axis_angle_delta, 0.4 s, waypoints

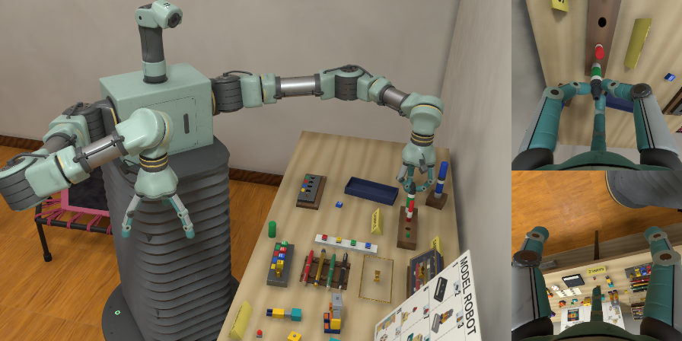R 425 -155 215, 0 0 -100, 0 100 0, 142, tips 0 -82 147, 71 41 147, -71 41 147. L 499 577 111, 0 0 -100, -14 -99 0, 18, tips 0 16 145, 10 -13 144, -19 -4 145. Base. Camera 1360 -450 944, -73 43 -53, 50 87 1

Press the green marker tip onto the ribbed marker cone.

right position: -0.1 -0.1 0.0; rotation: 0.73 -0.68 -0.03 0.1
left position: 1.6 -1.6 5.3; rotation: 0.01 -0.02 1.00 5.9; gripper: 2.4; thumb: 0.0 0.4 0.1; index: 0.7 0.2 0.2; middle: 0.1 -0.5 0.1
base: 0.0 0.0 0.0
